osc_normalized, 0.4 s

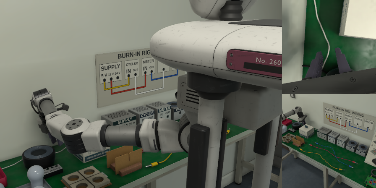R 915 73 57, 7 -24 -97, -97 -24 -1, 30. Base. Camera -193 637 637, 69 -67 -29, -70 -72 0

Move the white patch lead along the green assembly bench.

[0.009, -0.036, -0.180, 0.000, 0.000, 0.000, 0.45, 0.000, 0.000, 0.000]
